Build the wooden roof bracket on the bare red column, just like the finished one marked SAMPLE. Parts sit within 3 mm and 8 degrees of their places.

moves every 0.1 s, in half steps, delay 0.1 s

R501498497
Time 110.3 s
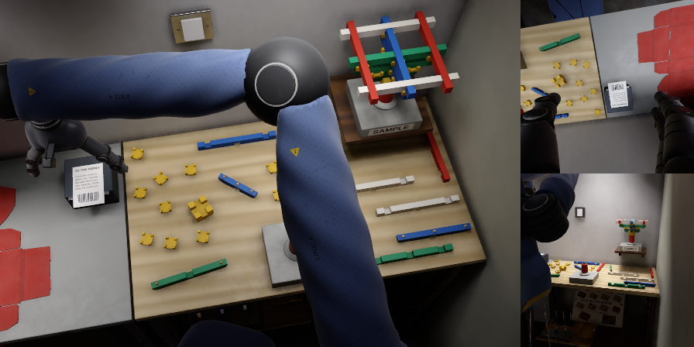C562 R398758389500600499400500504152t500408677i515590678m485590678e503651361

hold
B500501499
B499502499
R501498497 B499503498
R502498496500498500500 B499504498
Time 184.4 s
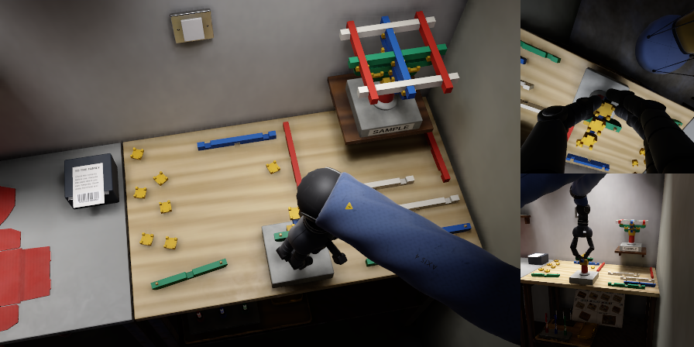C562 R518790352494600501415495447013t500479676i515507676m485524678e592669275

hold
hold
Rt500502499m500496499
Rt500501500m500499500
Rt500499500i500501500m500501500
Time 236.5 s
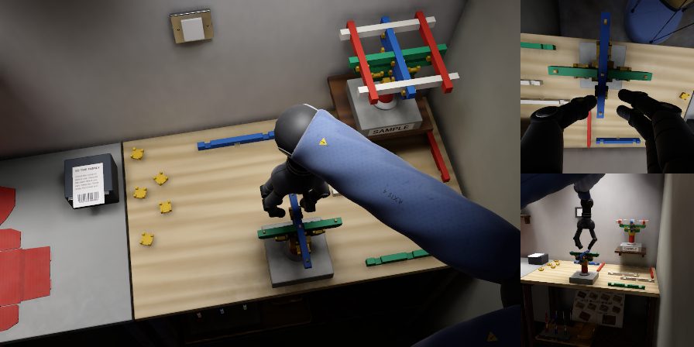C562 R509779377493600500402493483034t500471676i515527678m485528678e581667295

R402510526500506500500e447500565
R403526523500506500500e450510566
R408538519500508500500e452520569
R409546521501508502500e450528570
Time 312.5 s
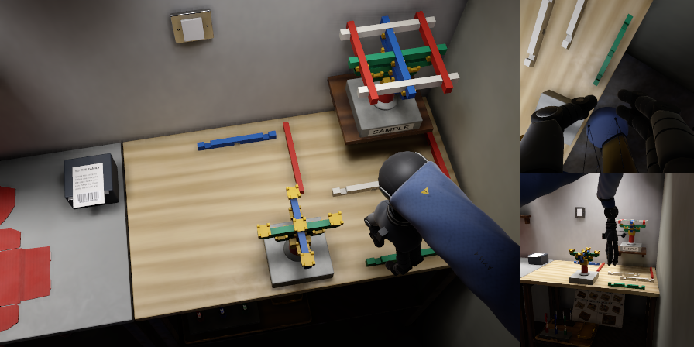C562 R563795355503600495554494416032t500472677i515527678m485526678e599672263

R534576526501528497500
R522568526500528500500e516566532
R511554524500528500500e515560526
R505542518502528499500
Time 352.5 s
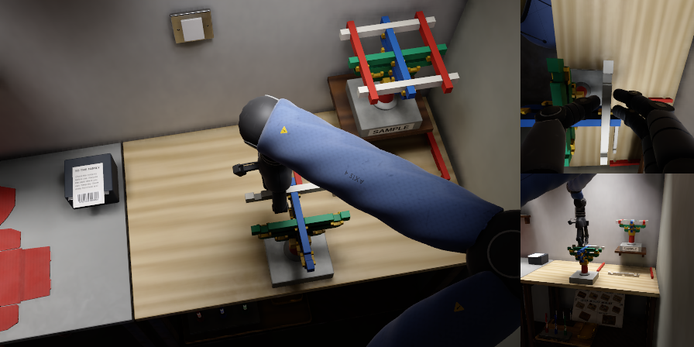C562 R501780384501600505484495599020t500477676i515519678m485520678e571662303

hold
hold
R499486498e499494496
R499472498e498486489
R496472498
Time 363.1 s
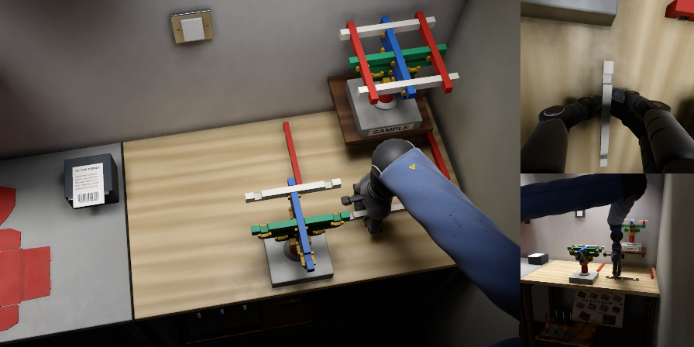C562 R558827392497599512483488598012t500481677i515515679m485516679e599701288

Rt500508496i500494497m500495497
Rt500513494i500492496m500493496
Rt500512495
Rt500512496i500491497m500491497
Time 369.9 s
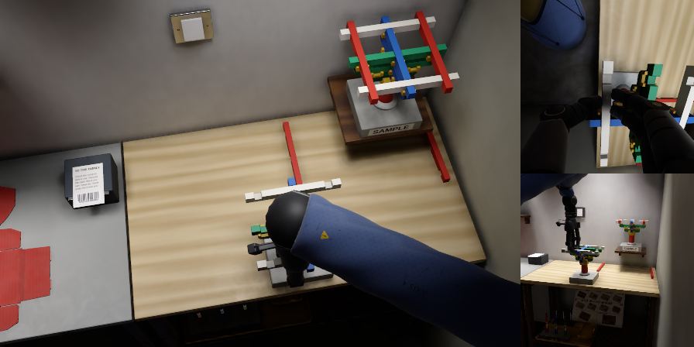C562 R508779345498599510484490598010t500482676i515514678m485515678e591664271

Rt500498500i500502500m500502500
Rt500497500i500503500m500503500
Rt500496500i500504500m500504500
Rt500493500i500508500m500507500
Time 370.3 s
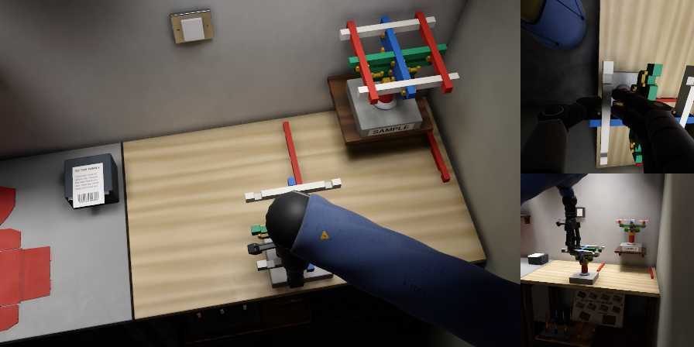C562 R508779345498599510484490598015t500479677i515517678m485517678e591664271

Rt500496500
hold
hold
hold
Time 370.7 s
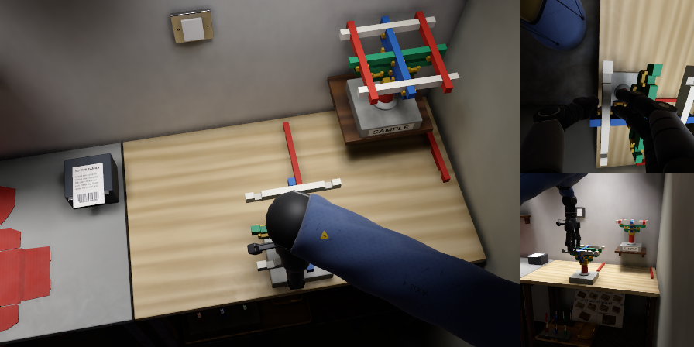C562 R508779345498599510484490598027t500474677i515524679m485524678e591663271

R496486498e501494490
R497472499e499488484
R501458516502490499500e497488485
R506450539500474500500e494488494
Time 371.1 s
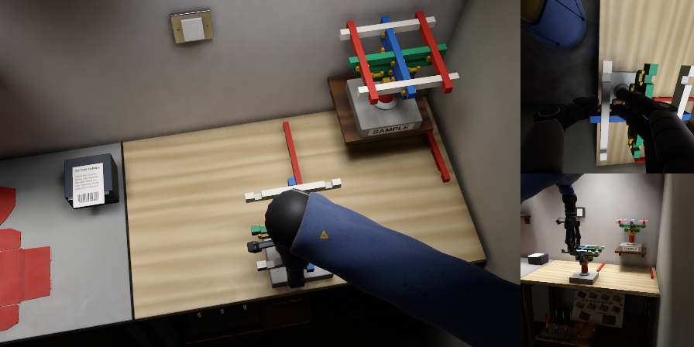C562 R508775345498599510483490598027t500474677i515524679m485524678e590661270

R508446564499464498500e486484511
R510446584499462498500e477482527
R507456598499462498500e470484541
R508468604499464498500e467488552
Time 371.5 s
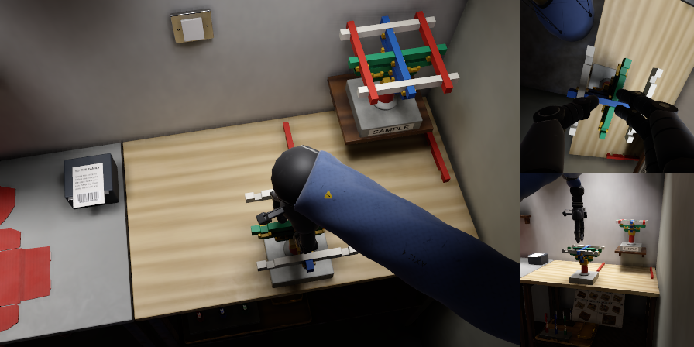C562 R510764361496600509459490591027t500474677i515524679m485524678e586657273

R509486606501464497500e464494562
R508502607502462499500e463498567
R507520603502462499500e463508572
R506534601502464499500e463516574
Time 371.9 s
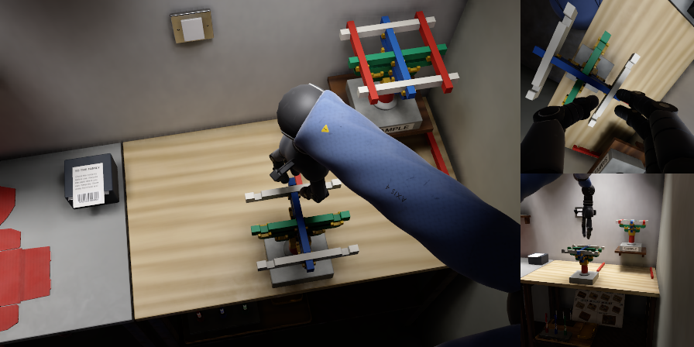C562 R513763384493600506435491576027t500474677i515524679m485524678e578655286

R506552594501464497500e464526576
R505564588503462498500e465532575
R504574576503464498500e476546573
R504580569503464498500e489570574
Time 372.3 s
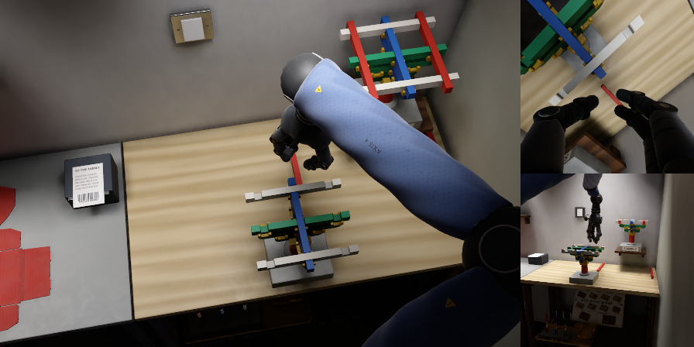C562 R514773402492600503419492558027t500474677i515524679m485524678e569658303

R503590560502464499500
R502596554502464499500
R500594543502462496500e486572559
R497596535502462496500e490578554
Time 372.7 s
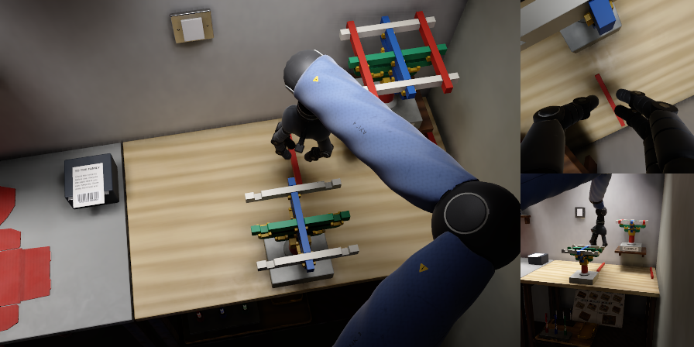C562 R516795418492600501405492530027t500474677i515524679m485524678e565671318

R499588527503464498500
R496574519502464499500
R495556510502464499500e494552530
R495542508502462499500e498548523
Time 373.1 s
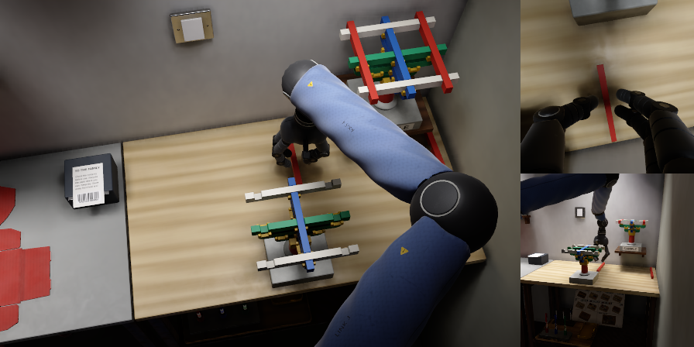C562 R515813423492600499400492502027t500474677i515524679m485524678e561683328

R498528504502470499500
R497516502502482499500
R497506499502492499500
hold
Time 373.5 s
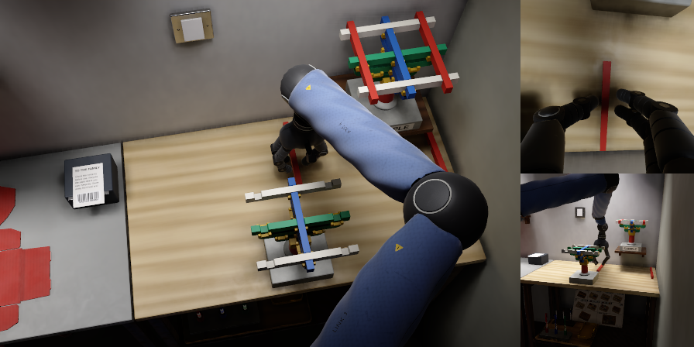C562 R515819424493600498402493483027t500474677i515524679m485524678e561689331

hold
hold
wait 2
R499508498499500498500
R499522498
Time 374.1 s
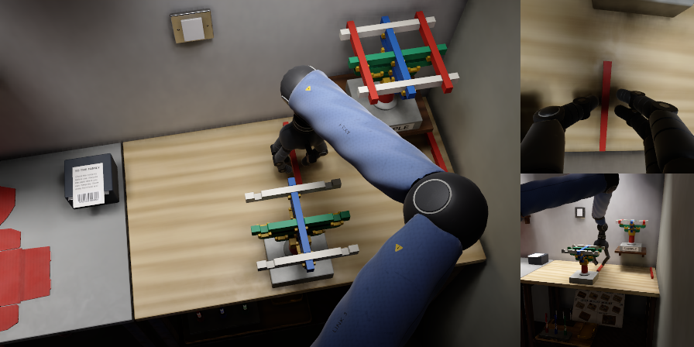C562 R515819424493600499402493483027t500474677i515524679m485524678e561689331

R499532498
R499532498
R498524497
R498512497
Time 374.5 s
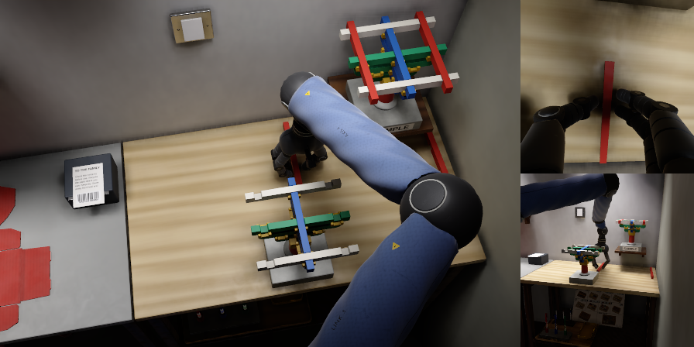C562 R515826424493600498402493483027t500474677i515524679m485524678e560693333

hold
hold
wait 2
Rt500505500i500494500m500494500
hold
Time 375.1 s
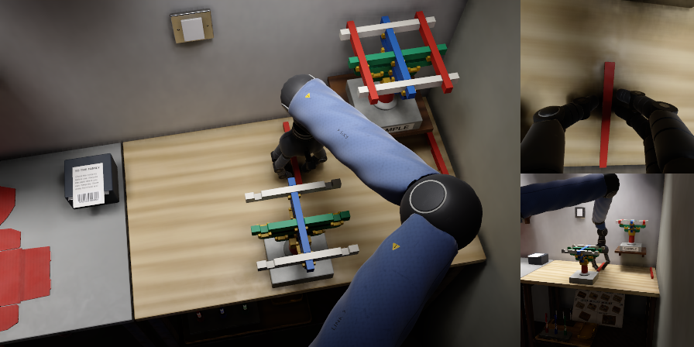C562 R515827424493600498402493483027t500474677i515524679m485524678e561694333

Rt500505500i500494500m500494500
Rt500505500i500494499m500494499
Rt500505500i500494499m500494499
Rt500505500i500494500m500494500
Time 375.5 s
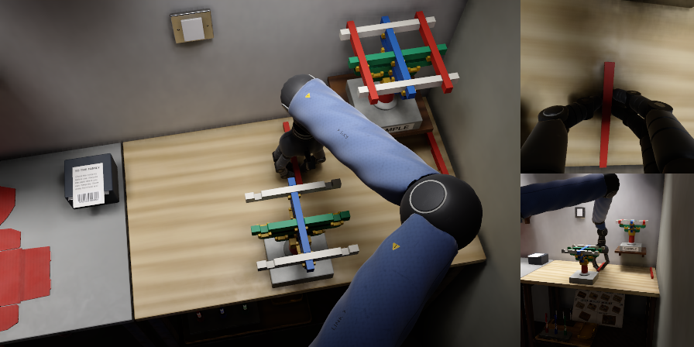C562 R515827424493600498402493483014t500481677i515517678m485517678e561694333

Rt500501500i500499500m500499500
Rt500505497i500497498m500497498
Rt500510496i500493497m500493497
Rt500512495i500491496m500491496
hold
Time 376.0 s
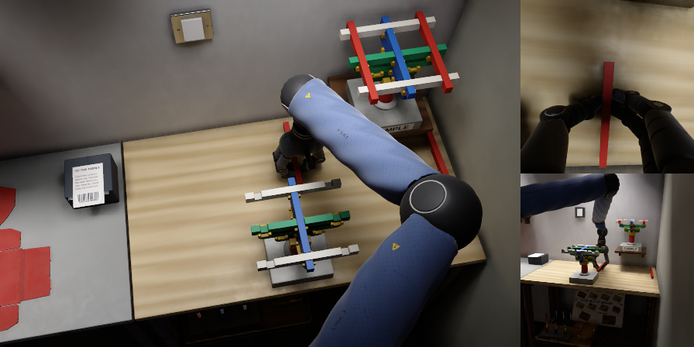C562 R516827424493600498402493483011t500482676i515515678m485515678e561695333

Rm500491497
Ri500491497
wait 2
R497480499
R494460499
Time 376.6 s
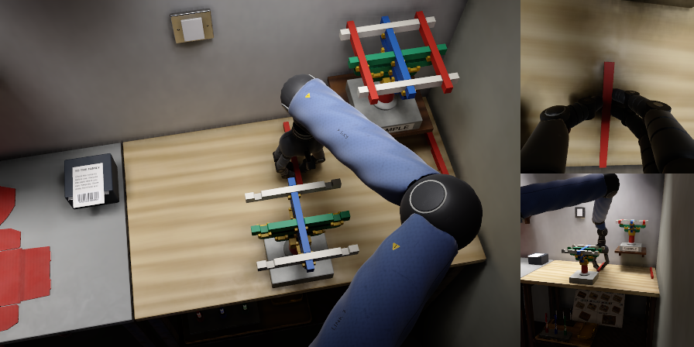C562 R515827424493600498402493483010t500482676i515515678m485515678e561694333

R485440495e493468493
R472430490e488460493
R462416489e486456493
R455410486e483454492
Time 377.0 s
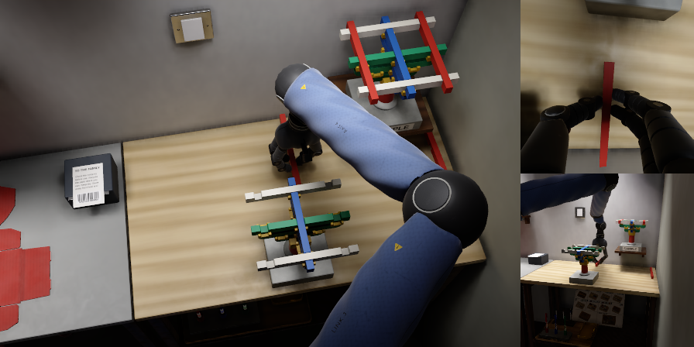C562 R512814423494600499402493483010t500482676i515515678m485515678e560687331

R452406486
R453406483
R454408480
R451410477e480452487
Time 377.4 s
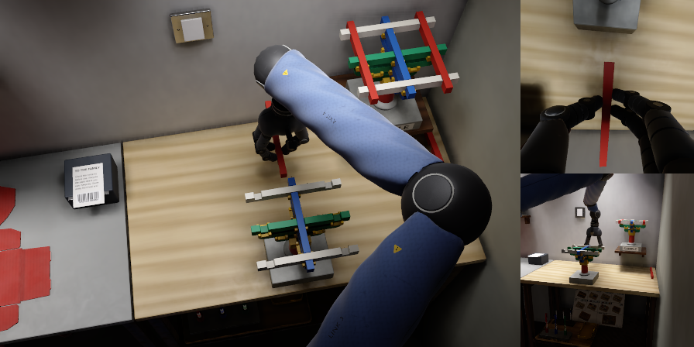C562 R502794420494600499402494483010t500482676i515515678m485515678e557676328

R449410473e479450485
R449412466e482454483
R453420454e493460478
R458430444e501464473
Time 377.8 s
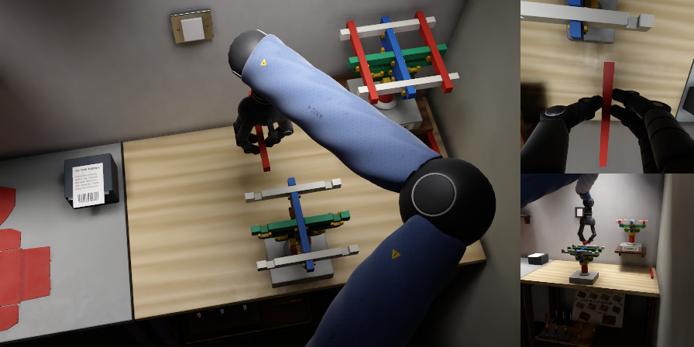C562 R492776414494600499402494483010t500482676i515515678m485515678e553665323

R471450438
R481472438
R491486449
R493490464
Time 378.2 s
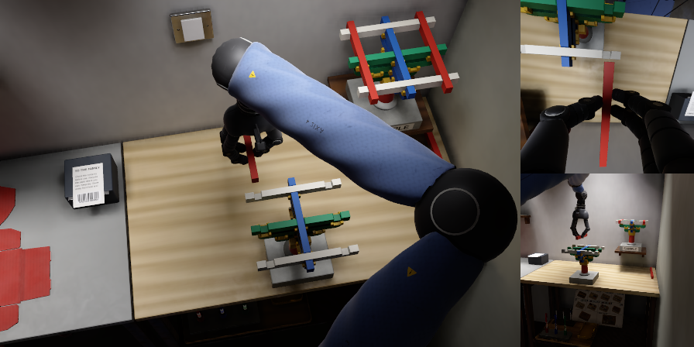C562 R487767401494600499402494483010t500482676i515515678m485515678e556658316

R495494482
hold
hold
hold
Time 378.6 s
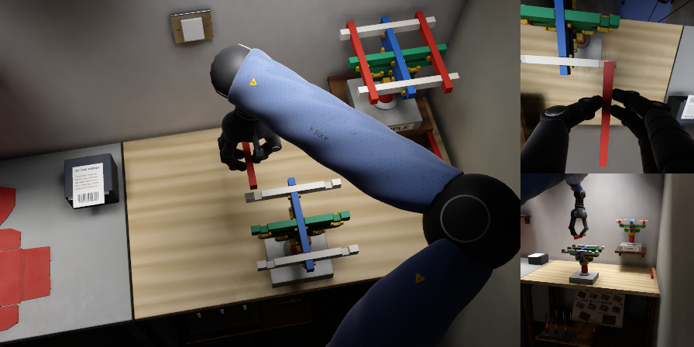C562 R486766398494600498402494483010t500482676i515515678m485515678e558658314

R500498481
R502500463
R505502449e527500475
R507504438e533502469
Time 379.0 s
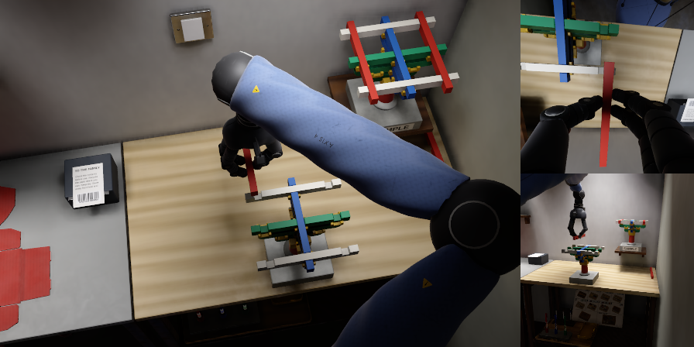C562 R487767393494600498402494483010t500482676i515515678m485515678e560658312

R512508423e545506459
R517512408e554514451
R520514403e557514444
R523514404e554516443
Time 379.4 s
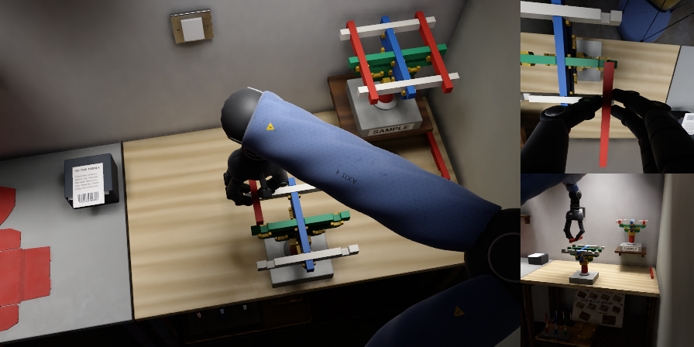C562 R490769375494600499402494483010t500482676i515515678m485515678e570658302

R519510416e546514449
R516508430
R510506446
R507504460497500499500
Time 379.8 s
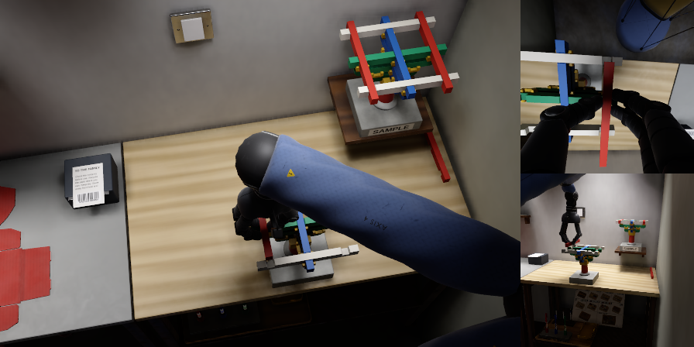C562 R495772358494600499402494483010t500482676i515515678m485515678e580661290

R504500473
R502498484
R500498493
hold
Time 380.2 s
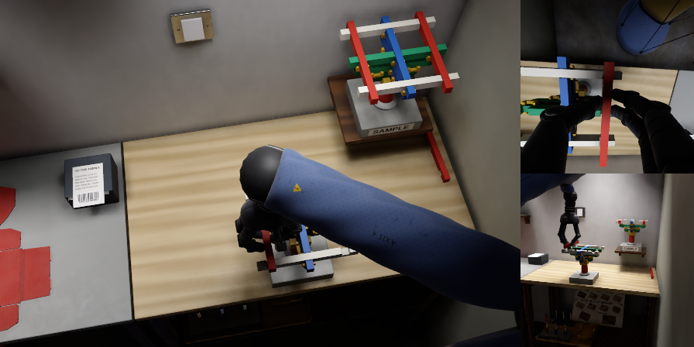C562 R496772353494600498402494483010t500482676i515515678m485515678e583662287

hold
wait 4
R498500497
R497504495503500501500
R496506493504500499500
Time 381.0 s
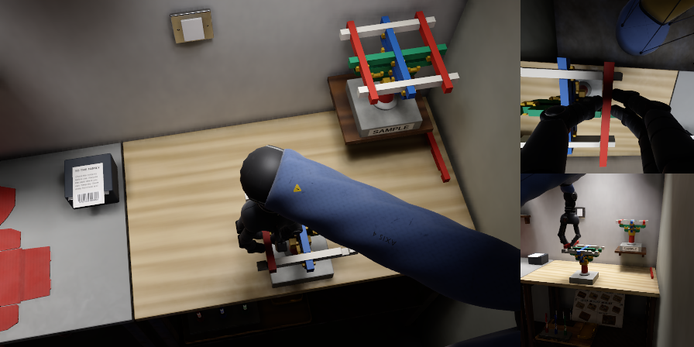C562 R496773353494600498402494483010t500482676i515515678m485515678e583662287

R497506492506500501500
R497508495
R498510497
R497510499
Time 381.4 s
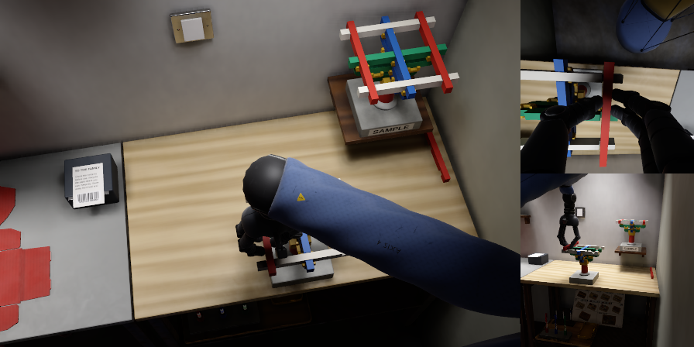C562 R496775352493600501402494483010t500482676i515515678m485515678e585664285

R497508499
R497506499502500499500e500500500
R496506498
R496504498
